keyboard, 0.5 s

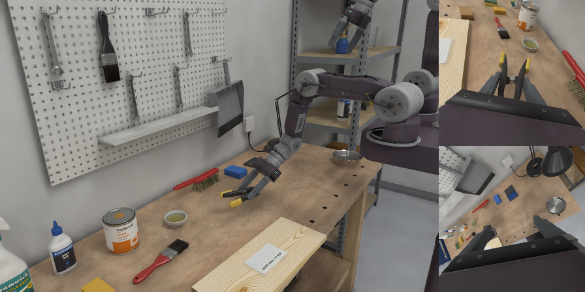R 498 113 1424, -41 91 11, 80 29 52, 110. L 81 615 1118, -69 64 -34, -45 -1 89, 58. Camera 710, -1 35 94, 100 3 0

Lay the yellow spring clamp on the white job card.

L> d20 r1 s118 q9 x10
